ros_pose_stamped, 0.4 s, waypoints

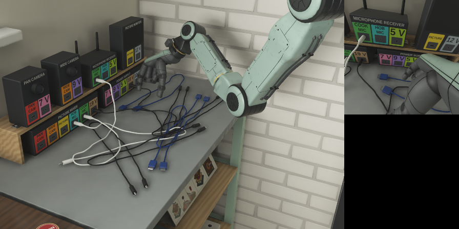R 646 -235 74, 3 42 -91, 95 -29 -10, 61, tips 20 1 149, 19 109 150, 8 52 90, -14 48 79. Base. Camera -47 1004 707, 39 -80 -46, -90 -45 2
pose: {position: {x: 0.6458, y: -0.2353, z: 0.0738}, orientation: {x: -0.790, y: -0.573, z: -0.141, w: 0.165}}
gripper: {position: 0.0606}
thumb: {thumb_x: 0.0197, thumb_y: 0.0011, thumb_z: 0.1489}
index: {index_x: 0.0194, index_y: 0.1094, index_z: 0.1499}
middle: {middle_x: 0.0077, middle_y: 0.0523, middle_z: 0.0897}
ring: {ring_x: -0.0137, ring_y: 0.0480, ring_z: 0.0793}
base: {forward: 0.0000, left: 0.0000, turn_left: 0.000}

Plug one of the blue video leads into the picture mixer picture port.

pose: {position: {x: 0.6605, y: -0.2348, z: 0.0440}, orientation: {x: -0.791, y: -0.542, z: -0.232, w: 0.160}}
gripper: {position: 0.0389}
thumb: {thumb_x: 0.0202, thumb_y: 0.0166, thumb_z: 0.1387}
index: {index_x: 0.0209, index_y: 0.0928, index_z: 0.1348}
middle: {middle_x: 0.0075, middle_y: 0.0522, middle_z: 0.0902}
ring: {ring_x: -0.0137, ring_y: 0.0479, ring_z: 0.0793}
